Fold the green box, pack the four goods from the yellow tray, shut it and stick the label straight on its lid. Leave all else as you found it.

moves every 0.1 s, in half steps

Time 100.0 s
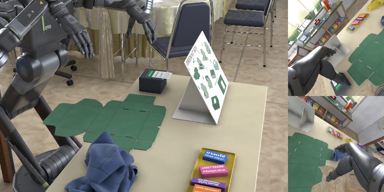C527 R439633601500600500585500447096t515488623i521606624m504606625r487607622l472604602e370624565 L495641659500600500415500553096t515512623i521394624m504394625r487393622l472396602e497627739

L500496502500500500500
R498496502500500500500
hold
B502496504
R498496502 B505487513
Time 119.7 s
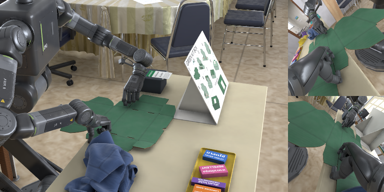C527 R455718583505600508546490588030t516515607i516578608m506543574r490540566l478539560e392656501 L483718652497600491538509592031t516485607i516422607m506456575r490460566l478461560e443662730

R503502510
R501498508508498497500 L495500492492500505500t500497499
R501494506514498495500 L495494494487500507500
R498490504517500492500t501503499 L495490494483500508500t500496499
R499488506519500490500 L496488496479500508500
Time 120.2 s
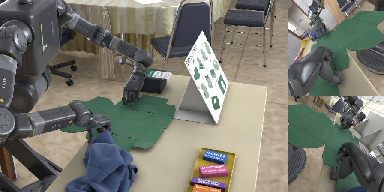C527 R455717583507599515545483587032t516514608i516578608m506543574r490540566l478539560e391654500 L483717652494599485538516591032t517487608i516422607m506456575r490460566l478461560e442663730

R501484506521500488500t500504498 L496486496477500508500t499495498
R500484504523500488500 L496484496477500510500
R500482504523500488500t499505497 L497484494477500510500t498494497
R503484506523500490500 L497484492475500511500t498494497
R503484508521500490500t500505497 L495484492477502510500t498494497
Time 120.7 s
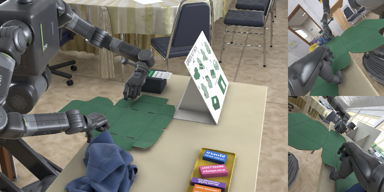C527 R455713583517593533543463582031t516515607i516578608m506543574r490540566l478539560e387649497 L483713652486593466535537586030t517485607i516422607m506456575r490460566l478461560e440665731

R503484508519500490500t500505498e479512506 L493486491481502508500t498495497
R503484510517500490500e479516508 L495488490483500508500
R505484512515500492500 L495488488484500506500
R506478516514498495500 L492484485486500505500t499498499
R508472519514498495500 L492476481488502505500t499499499
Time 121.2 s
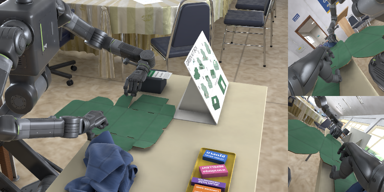C527 R455708584523587544540450577028t516518606i516578608m506543574r490540566l478539560e381651498 L483708651482587454533550580026t516481606i516422607m506456575r490460566l478461560e439666730

R510472523512500495500 L490476477489502507500t499500500e502500498
R511474529512500495500t499501499 L489476473490500505500t499501500
R516476537508498495500t499498500 L489476467492500505500t500502500
R516476541506498495500t500497501 L484478461494500503500t500502500
R519488546t500496501 L479490456t500502500
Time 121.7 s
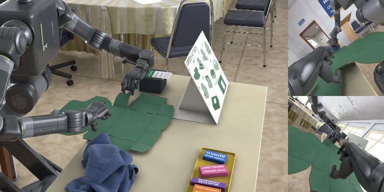C527 R458702592526582551537443573027t515519606i516578608m506543574r490540566l478539560e383654500 L479702644478582448532557576027t515482606i516422607m506456575r490460566l478461560e439667729

R519502548 L479502454t500502500
R519512546e550516513 L481512452t500502500
R519518544e548518515 L481520454
R518526540e540524520 L484526459t501501500
R514532537e529530525 L484532463t501501500
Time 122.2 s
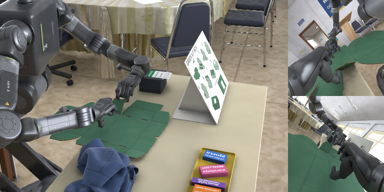C527 R463706604526582551537442573030t516516607i516578608m506543574r490540566l478539560e395660504 L474706632478582448532557576029t515484607i516422607m506456575r490460566l478461560e439671724

R511538529e513536529 L489538471
R508540521e501538530 L490542479
R503528512e496524519 L495528490
R498508502e498504504 L498510500
R497478492t501499500e501482486 L503480508
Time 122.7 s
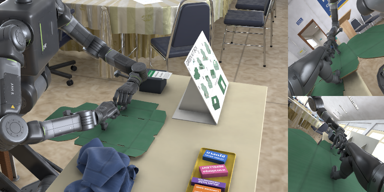C527 R465712608527582550537443573028t515518606i516578608m506543574r490540566l478539560e398665508 L472712627479583448532556576030t515484607i516422607m506456575r490460566l478461560e439674720

R494444479t502498500e497458468 L510446521t501500500
R484432457502502500500e474446458 L521432544
R472448439498500502500 L525448566500500500500
R464472427494500505500 L528472578506500497500
R466486427488500505500t500501500i501498500 L530488577512500495500t500498499i500502500
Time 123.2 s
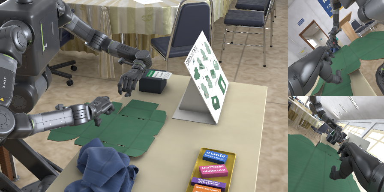C527 R460700595525584549539445574030t516516607i516578608m506543574r490540566l478539560e390652498 L478700640479584449532555577030t516484607i516422607m506456575r490460566l478461560e439667728

R474490446481498510500t500503499m500500499r500500499l501500499 L522490560519500492500t500496500i500503500m500500499l501500499
R483486470475494513500t500502500i500499500m500500499r500500499l501500500 L514486537527500491500t500498500i500502501l501500500e513460529
R493486491471494513500t500502500i500498499r500501500 L503486514529500489500t500497500i500502500
R496486504471496513500t500507499i501492498m500500499r500500499l500500499 L496486500529500489500t501491498i501509498m500500498r500500498l500500498
R501488514471496515500t500501500i500498500m500500501r500500501l499500500 L489488491531500487500t501496500i501505500m500500501r500499500l499500500
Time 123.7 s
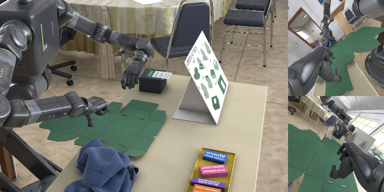C527 R455698587515594530540467585023t516520606i517574607m506543573r490541566l479539560e393639493 L481698649487594469536533587021t516479606i517427607m506456573r490460566l479461559e442659734

R504490520467494515500t500503500i500497500m500500501l500500501 L488490485535500486500r500500501l500500501
R506496523465494516500i500496501r500500501l500500501 L488496477535500486500t500501501i500502501r500500501l500500501
R511500527463496516500l501500500 L487500473535500486500t500499500
R508502523471496513500t501503500 L490502479527500487500t500500499
Rt501504499i501496498m500500499r500500499l500500499 L495500488513500493500t501495498i501505498m500500498r500500498l501500498
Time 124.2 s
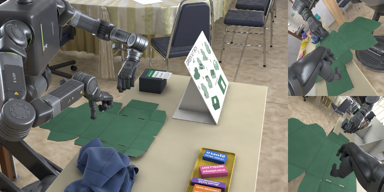C527 R456697592501600502538498592017t516524606i517568608m506543574r490540566l479539560e409650501 L478697645500600499538501592016t517476606i517432608m506456575r490460566l478461560e449655731

Rt501508498i501492497m500500497r500500497l500500497 Lt500498500i500501500m500500499r499500500l501500500
R498498500t500500501i500500501m500500501r499500500l501500500 Lt500498500i500502500r499500500
R498498500500500500500t500499501i499503502m500500501r500500501l500500501 Lt500500501i499498501m500500501r500500501l500500501
L500498500
R510500495t500496500i500504500 L496498500496500502500t500503500i500495500
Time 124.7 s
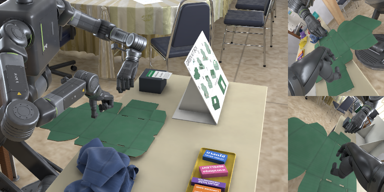C527 R456697592500600500538500592013t517527606i517567608m506543574r490540566l478539560e410650502 L478697645500600500538500592013t517473606i517433608m506456574r490460566l479461560e450655730

R528502481t500497500 L490500499490500505500i500496500
R539504472500498500500t499495500i499505500 L486504497486500505500t499505500i499495500
R541506472 L484508498486498505500t499504500
R536512474t499495500i499505500 L486512499486498505500t499505500i499496500
R532516477500498500500e508492499 L488518497484498506500t500504500i500496500
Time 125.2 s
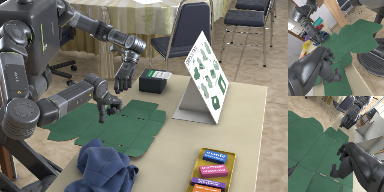C527 R464699586500600500537500593022t516521606i517572608m506543574r490540566l478539560e411649501 L475699644496600491537510592021t516479606i517427608m506456574r490460566l479461560e445657733

R530520479t500496500i500504499 L490528497482498506500t500505501i500495500
R530528479t500497501i500503500 L488542499481498508500i500497500
R524548483500498500500i500502500 L490556499479498510500
R521572486500496500500t500499500 L492570499477498508500
R513574489 L496560498482498506500
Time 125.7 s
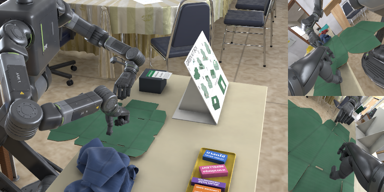C527 R472710581499600500535500594029t516516607i516577608m506543574r490540566l478539560e413651503 L472711642489595472534530589029t516484607i516422608m506456574r490460566l479461560e438665733

R506550495 L498532498490498503500
R500530498498500498500
R500520500 L498498500
R498516500 L495498494
R498516500 L492496481496500502500
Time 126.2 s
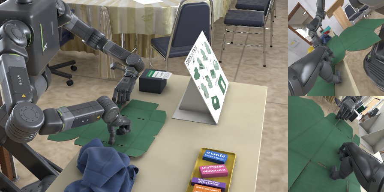C527 R473718580501600499535500594029t516517607i516577607m506543574r490540566l478539560e413654505 L471715642488594468533534588030t516484607i516422608m506456574r490460566l479461560e436667732

Ri499501501 L491494471492500505500
L493492471490500505500
Rt499499500 L496482478484500506500
L498468484475500509500
L497458486473500509500e492504501
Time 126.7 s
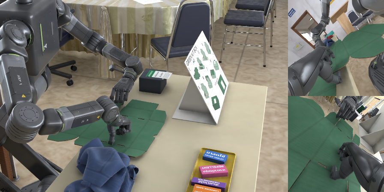C527 R473718580501600499535501594029t516517607i516577607m506543574r490540566l478539560e413654505 L469711635483588456531547583030t516484607i516422608m506456574r490460566l479461560e435670729

Rt499499501 L494458482477500508500
L493464475486500505500
Ri499502502 L490472465
L488482459498500502500t500499499
L485492455t499499499
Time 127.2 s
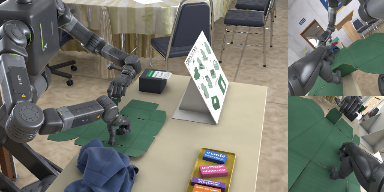C527 R473718580501600499535501594029t516516607i516577607m506543574r490540566l478539560e413654505 L466703628480582447529557577030t516485607i516422608m506456574r490460566l479461560e435671727

L485504455
Ri499503502 L488512457
L488520461
L488530465
Rt499499501 L491536473
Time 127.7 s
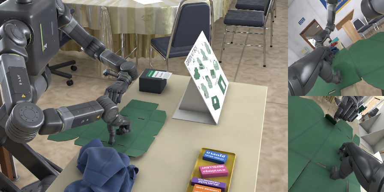C527 R473718580501600499535500594029t516516607i516577607m506543574r490540566l478539560e413654505 L462706617479582446528558577029t515483607i516422608m506456574r490460566l479461560e436676720

Rt499499500i499504502 L494542479t501500500
L497534486
L499518494t501501500
L500498502
L505464512e508484519
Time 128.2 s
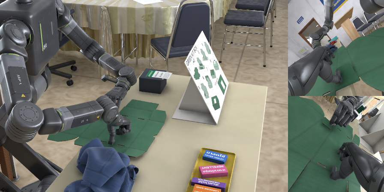C527 R473718580501600500535500594029t516516607i516577607m506543574r490540566l478539560e413654505 L461711614480583448529556578029t516483607i516422608m506456574r490460566l479461560e435678718

Rt499498501i499505502 L515438531
L524440556498500500500
L527460572502500500500
L530482577508500497500
L539496566512500497500
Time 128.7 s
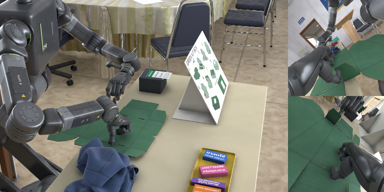C527 R473718580501600499535500594030t516516607i516577607m506543574r490540566l478539560e413654505 L466700628481584449529555579029t516484607i516422608m506456574r490460566l479461560e436670728

Ri499505502 L551500547512500497500
L566502521510500497500
Rt499499500 L580504498508502497500
L567502489e547492463
L535500492502500500500
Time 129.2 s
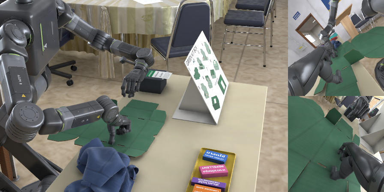C527 R473718580501600499535500594030t516516607i516578607m506543574r490540566l478539560e413654505 L482700633483588455531548582029t516484607i516422608m506456574r490460566l479461560e445666724

hold
hold
hold
hold
hold
L504502500
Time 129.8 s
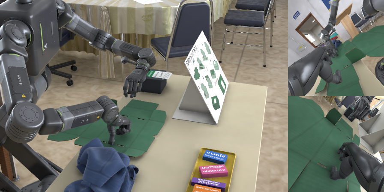C527 R473718580501600500535500594030t516516607i516578607m506543574r490540566l478539560e413654505 L483700633483588456531548582029t516484607i516422608m506456574r490460566l479461560e445666724

hold
hold
hold
Ri499505503 L538504494502500500500
L573508487506500497500
L591512481508500497500
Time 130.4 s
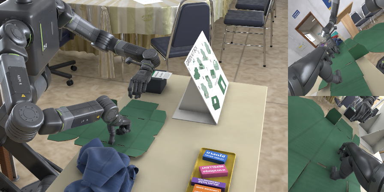C527 R473718580501600500535500594030t516516607i516578607m506543574r490540566l478539560e413654505 L491701632484589457531546583029t516484607i516422608m506456574r490460566l479461560e450665718

L586518479508500497500
L582526480508500497500
L579536482510500497500
L565552483512500495500
L547562483514498495500
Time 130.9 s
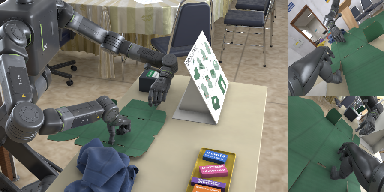C527 R473718580501600500535500594030t516516607i516578607m506543574r490540566l478539560e413654505 L511710627485592464533539586029t516484607i516422608m506456574r490460566l479461560e463661697

L522544478508498497500
Ri499506502 L501512474498500500500
L491496473492500501500
L489490475488500503500
L494476481481500506500
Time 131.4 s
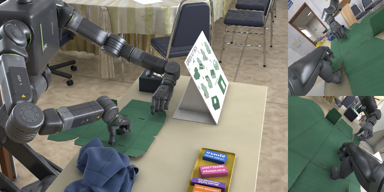C527 R473718580501600500535500594030t516516607i516578607m506543574r490540566l478539560e413654505 L512714620485591462532540586029t516484607i516422608m506456574r490460566l479461560e464661689

L497462488473498509500
Rt500499501 L497458486475498511500e500500502
L494460481481500508500
L491468469t499500500
Ri498505503 L486478461496500502500
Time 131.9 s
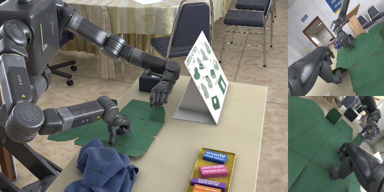C527 R473718580501600500535500594030t516516607i516578607m506543574r490540566l478539560e413654505 L510705616480582447529557577030t516484607i516422608m506456574r490460566l479461560e463662689

L486488457
L484500457
L486510457
Rt499499500 L486516459
L488524465
